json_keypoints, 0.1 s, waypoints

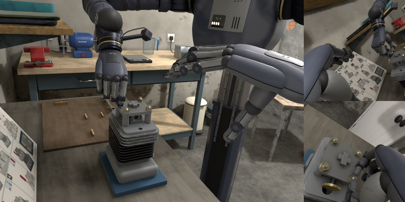R 522 -78 1054, 0 0 -100, 57 82 0, 1, tips 18 35 106, 19 58 108, 6 43 72, -10 40 64, -21 39 57. L 594 196 1166, 3 -65 -76, -4 76 -65, 96, tips 15 12 123, 21 -106 124, 4 -107 125, -13 -107 121, -28 -103 103. Base. Camera 895 335 1286, -72 -58 -36, -65 76 7
{"right": {"points": [521.6, -78.0, 1173.9, 515.8, -87.0, 1053.9, 527.9, -69.5, 1053.9], "thumb": [18.1, 34.7, 105.8], "index": [18.7, 58.4, 107.8], "middle": [6.4, 43.5, 71.8], "ring": [-9.9, 40.3, 63.9], "little": [-21.0, 39.3, 57.4]}, "left": {"points": [590.2, 273.2, 1257.2, 592.0, 240.0, 1128.1, 596.1, 151.6, 1203.1], "thumb": [15.3, 12.4, 122.9], "index": [21.3, -105.8, 124.2], "middle": [4.4, -106.6, 125.0], "ring": [-12.6, -106.9, 121.5], "little": [-27.9, -103.0, 103.0]}, "base": [0.0, 0.0, 0.000]}

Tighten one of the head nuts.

{"right": {"points": [523.1, -81.1, 1173.6, 516.2, -88.5, 1053.6, 530.0, -74.0, 1053.6], "thumb": [20.0, 52.4, 95.6], "index": [22.2, 38.9, 94.9], "middle": [6.4, 43.5, 68.0], "ring": [-9.8, 40.2, 59.7], "little": [-20.4, 39.3, 54.7]}, "left": {"points": [590.1, 272.9, 1257.6, 591.6, 240.0, 1128.4, 596.0, 151.4, 1203.1], "thumb": [15.8, 11.6, 123.5], "index": [21.3, -106.0, 124.3], "middle": [3.9, -106.0, 125.4], "little": [-28.1, -104.7, 102.5]}, "base": [-0.2, 0.0, 0.000]}
